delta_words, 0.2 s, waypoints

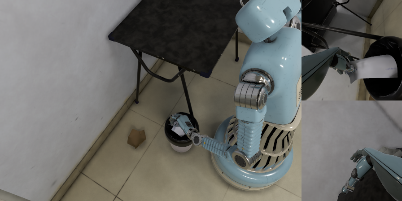R 223 738 1134, -88 11 -47, -48 -28 83, 108, tips 16 23 126, 25 155 127, 7 155 127, -11 156 122, -28 156 103. L 26 1389 689, -56 82 3, 20 18 -96, 0, tips 17 -85 124, 25 -98 128, 7 -97 128, -11 -91 122, -27 -93 106. Camera 1728, -8 84 53, 100 9 0

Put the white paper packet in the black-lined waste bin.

R right 0 tipaway 0 L right 9 down 38 away 12 tipnear 5 cw 1 tipright 1t501483492i498513495m499508497r500500500l500500500
